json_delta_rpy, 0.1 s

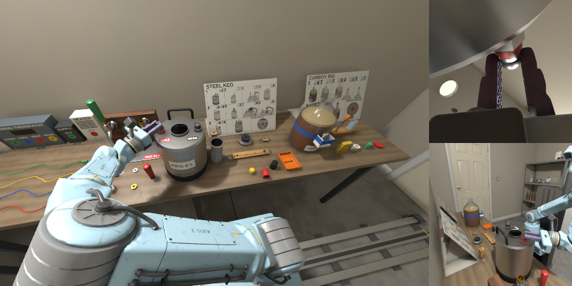R 479 295 266, 67 -74 6, 74 67 -1, 18. Camera 18 169 633, 67 -13 -73, -19 -98 0

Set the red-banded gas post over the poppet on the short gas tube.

{"arm": {"position": {"x": -0.1, "y": -0.4, "z": 0.0}, "grip": 0.00}}
